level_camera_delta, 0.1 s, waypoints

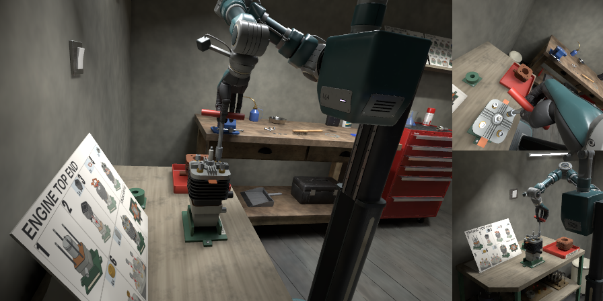R 5 133 711, -2 99 -10, -21 9 97, 4, tips 16 36 124, 21 56 125, 4 55 125, -13 50 121, -27 52 109. Base. Camera 1265, 4 30 95, 99 -12 0

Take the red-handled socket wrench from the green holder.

R501504500500501500496t500511496i499494498m500498499r500499500l500501501 B500500500
